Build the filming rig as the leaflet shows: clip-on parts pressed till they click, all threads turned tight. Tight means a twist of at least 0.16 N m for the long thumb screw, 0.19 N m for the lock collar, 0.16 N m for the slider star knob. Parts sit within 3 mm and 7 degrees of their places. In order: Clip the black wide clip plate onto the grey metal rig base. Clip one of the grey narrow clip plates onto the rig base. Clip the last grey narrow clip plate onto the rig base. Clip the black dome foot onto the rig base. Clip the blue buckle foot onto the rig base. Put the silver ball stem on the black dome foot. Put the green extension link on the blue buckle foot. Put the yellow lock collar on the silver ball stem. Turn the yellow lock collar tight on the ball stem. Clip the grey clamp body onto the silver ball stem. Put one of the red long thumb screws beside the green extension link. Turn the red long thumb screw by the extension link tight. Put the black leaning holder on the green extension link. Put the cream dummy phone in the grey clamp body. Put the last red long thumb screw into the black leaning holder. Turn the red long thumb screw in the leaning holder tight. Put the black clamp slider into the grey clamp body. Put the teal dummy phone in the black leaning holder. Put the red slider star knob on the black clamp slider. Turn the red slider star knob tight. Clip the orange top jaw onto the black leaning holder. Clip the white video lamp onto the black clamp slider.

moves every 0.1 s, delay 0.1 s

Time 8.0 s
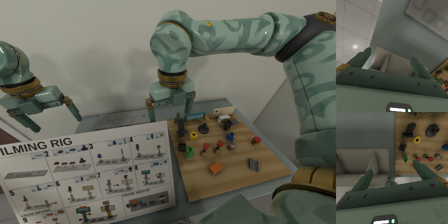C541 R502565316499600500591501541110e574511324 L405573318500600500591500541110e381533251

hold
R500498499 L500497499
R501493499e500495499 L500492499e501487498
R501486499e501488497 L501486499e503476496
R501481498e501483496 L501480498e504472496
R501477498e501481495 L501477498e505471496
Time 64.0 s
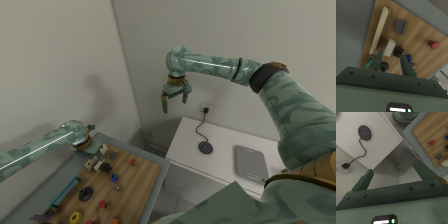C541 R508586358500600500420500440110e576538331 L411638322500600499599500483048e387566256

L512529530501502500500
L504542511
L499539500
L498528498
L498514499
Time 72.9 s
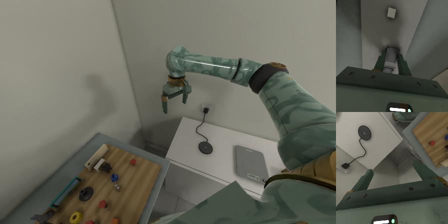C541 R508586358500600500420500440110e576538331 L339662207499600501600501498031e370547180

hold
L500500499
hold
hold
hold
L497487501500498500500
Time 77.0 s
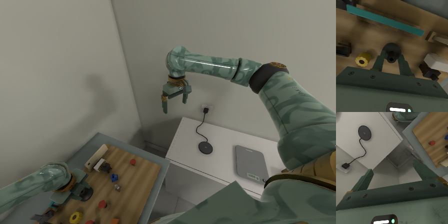C541 R508586358500600500420500440110e576538331 L400657288500600500532500595036e374569229

hold
L500499500500500500464
hold
hold
hold
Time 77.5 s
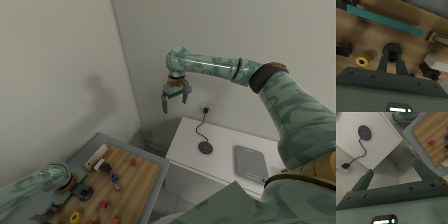C541 R508586358500600500420500440110e576538331 L400658288500600500532500595021e374569229

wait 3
L500485499500501500500
L500469499500502500500
L500456499500504500500
L497449497500506500500
L487451488499507500500
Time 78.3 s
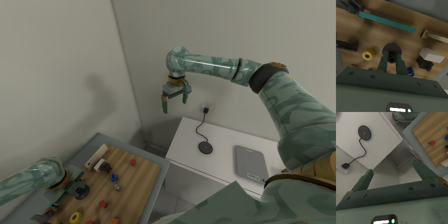C541 R508586358500600500420500440110e576538331 L400646287500600501535499594021e371564226

L475460478499507500500
L464477469500507500500
L458493463500507500500
L456502460499507500500
L455504461499507500500
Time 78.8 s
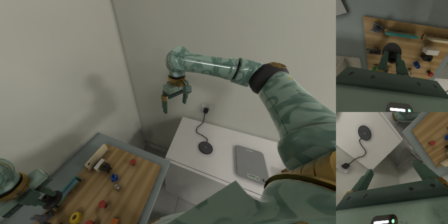C541 R508586358500600500420500440110e576538331 L385629274500600501547499588021e366553208

L456504461500507500500
L456504461500507500500
L456504460500507501500
L456504460500507501500
L456504460500507501500
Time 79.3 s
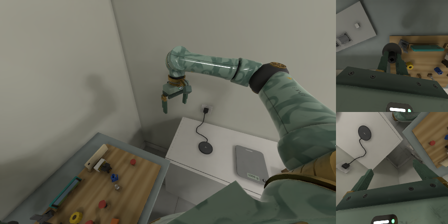C541 R508586358500600500420500440110e576538331 L361632253501600501559499581021e368546187

L457505461500507501500
L458510463500507500500
L462517466499507500500
L476530478499506501500
L491540492500506501500
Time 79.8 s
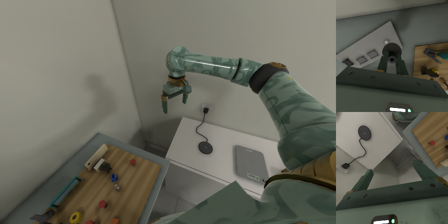C541 R508586358500600500420500440110e576538332 L337637232501600500569499573021e370544180

L499536499
L501525501
L502512500
L501503500
hold
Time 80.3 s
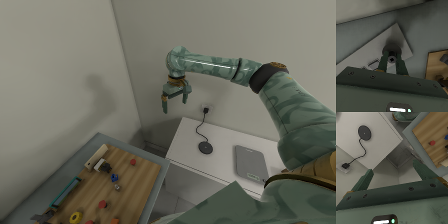C541 R508586358500600500420500440110e576538331 L334653230500600500572500569021e368550187

L501499500500501500500
hold
hold
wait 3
L500500501
L500500501500501500500
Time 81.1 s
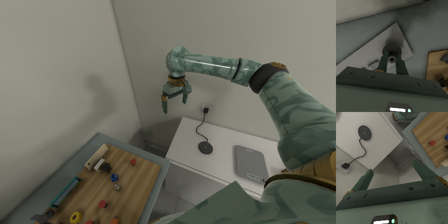C541 R508586358500600500420500440110e576538331 L335653230500600500573500568021e368550187

L500500501
L500502500501501500500
L500504500
L500504499500500500500
L500504499
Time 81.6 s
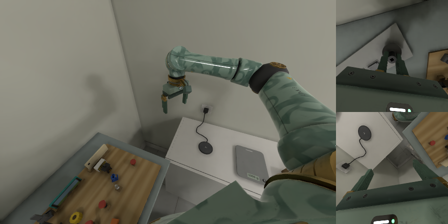C541 R508586358500600500420500440110e576538331 L334654230500600501574499567021e368551187

L500504500
L501504500
L501504500e499499504
L500503500
hold
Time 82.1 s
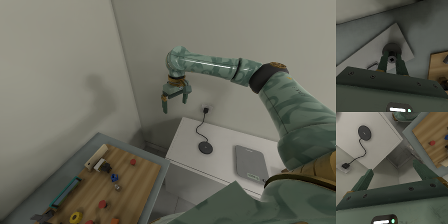C541 R508586358500600500420500440110e576538331 L334656230500600501574500567021e368552189

hold
hold
L500504500
L500506500
L500508500
L500510500
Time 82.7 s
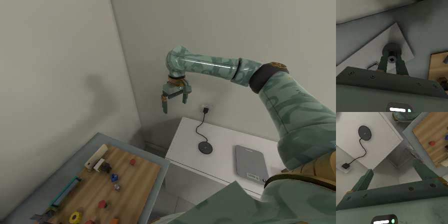C541 R508586358500600500420500440110e575538332 L334656230500600500574500567021e367552190

L500511500
L500512500
hold
hold
L501506500
L501501500
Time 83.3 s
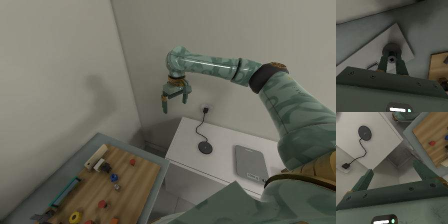C541 R508586358500600500420500440110e575538332 L333657230500600501574500567021e367552190

L501500500
L501500500500500500515
hold
hold
hold
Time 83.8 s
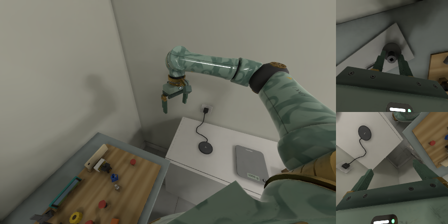C541 R508586358500600500420500440110e576538331 L334657230500600501574500568036e368552189

hold
hold
hold
L500493500
L500486500
L500484500
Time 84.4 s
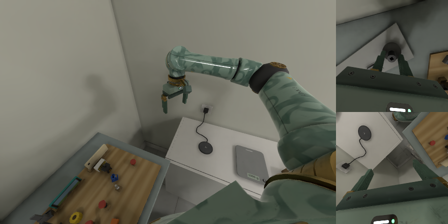C541 R508586358500600500420500440110e576538331 L334655230500600501574500568036e368551189

L500486500
L500492499
hold
hold
L501499500
R500495500e500498500 L501495500e500496499
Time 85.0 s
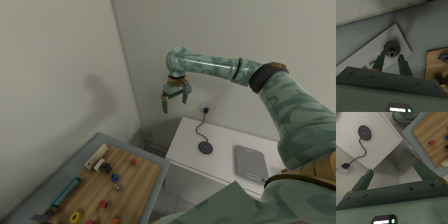C541 R508586358500600500420500440110e576538331 L334650230500600501574500568036e368548186

R501486499e500493499 L500487500e502491498
R500479499e499486498 L500479500e502485496
R500476499e499482499 L501476499e502482496
R500480499e499484499 L500480500e502484498
R500482500e499485499 L500483500e501485499
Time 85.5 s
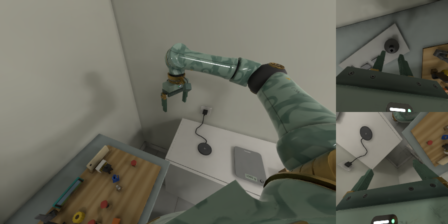C541 R508584358500600500420500440110e575538332 L334648231500600501574500568036e369548185

R500483501e499485499 L500484500e501485499
R500485500e500486499 L500484500e501486499
R501485500e500487499 L501484499e501486499
R501485500e500487499 L501485499e501487499
R500490500e500490499 L500491500e502491500
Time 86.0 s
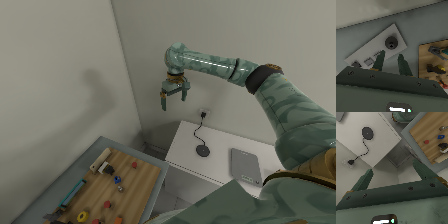C541 R508584359500600500420500440110e574540332 L334648232500600501574500567036e369550185

Le501498501
hold
hold
hold
R501499499
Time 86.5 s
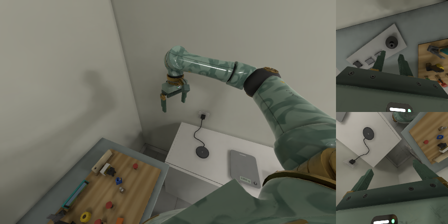C541 R507586360500600500420500440110e574542332 L333650232500600501574500567036e369552186

L506500504500500500503
L517501512
L528503521
L537505529
L543506534
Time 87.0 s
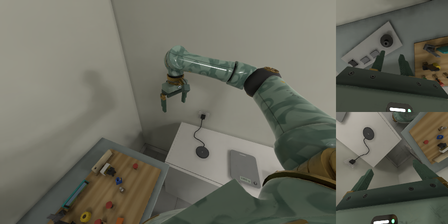C541 R507586360500600500420500440110e574542333 L340651238500600500574500568039e369553187

L545506535
L546506535
L546506535
L543506533500506500500
L538506530500516500500
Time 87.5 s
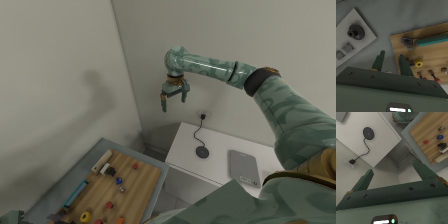C541 R507586360500600500420500440110e574542333 L365655257500600500574500567039e369562195

L535506527500525499500
L533505525500530499500
L533505525501532500500
L533504525501532500500
L533504526500532500500
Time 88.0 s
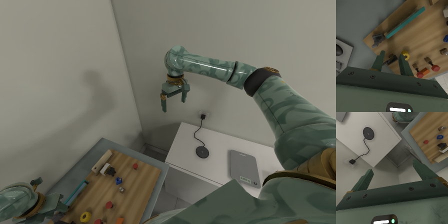C541 R507586360500600500420500440110e574542332 L385658272500600500596500527039e372574207

L533505525500532500500
L532504525501532500500
L533504525501532500500
L533505525500532500500
L533505525500532500500
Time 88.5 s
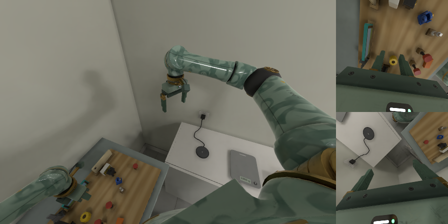C541 R507586360500600500420500440110e574542332 L403661286500600501594500465039e378582222

L533504525501532500500
L533504526501532500500
L532506525500531501500
L531507524500530501500
L525511518501522500500
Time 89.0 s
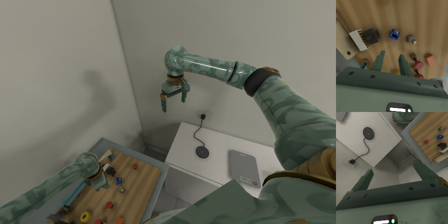C541 R507586360500600500420500440110e574542332 L421664301500600500556500417039e389588239

L513515510501510500500
L504514503
L501507500
hold
hold
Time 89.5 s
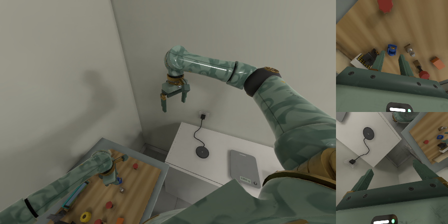C541 R507586360500600500420500440110e574542332 L428670306500600500538500407039e397592245

hold
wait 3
L500507500500499499500
L500514500
L500515500500499500500
L500514500
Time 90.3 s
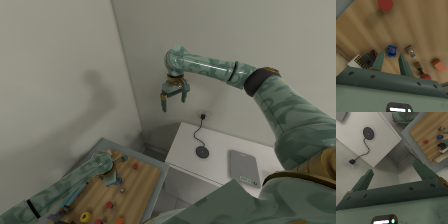C541 R507586360500600500420500440110e574542332 L428674306501600500539500408039e398593245

L500515500
L500514500
L500508500
hold
hold
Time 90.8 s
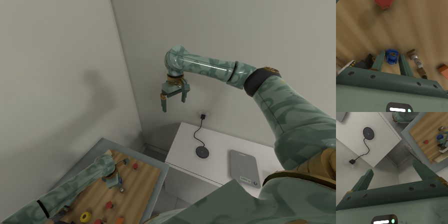C541 R507586360500600500420500440110e574542332 L428681306500600500540500408039e402595246

L500499499500500500461
hold
hold
hold
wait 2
L500489500
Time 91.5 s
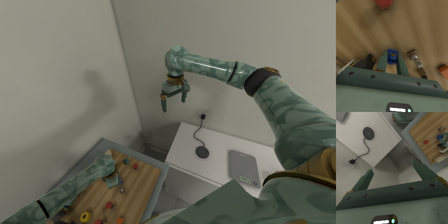C541 R507586360500600500420500440110e574542332 L428681306500600500540500408024e402595245

L500478500
L499471500
L500468499
L500471499
L500479499
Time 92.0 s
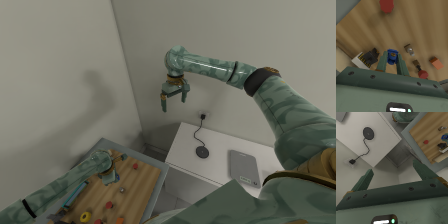C541 R507586360500600500420500440110e574542332 L428667306500600501540501408024e396591245

L500489500
L501496500
hold
L500500500
B500501501
B498504510
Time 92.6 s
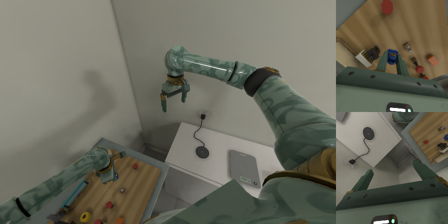C541 R507586360500600500420500440110e574542332 L428663306500600500540500408024e394589245

B493510527
B489517544
B486521555
B486522558
B487521554
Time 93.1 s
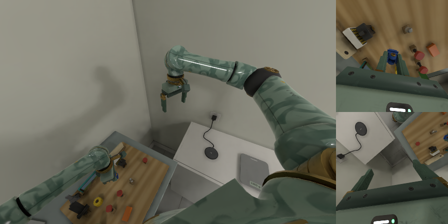C541 R507586360500600500420500440110e574542332 L428663306500600500540500408024e394589245

B489517542
B493510526
hold
hold
hold
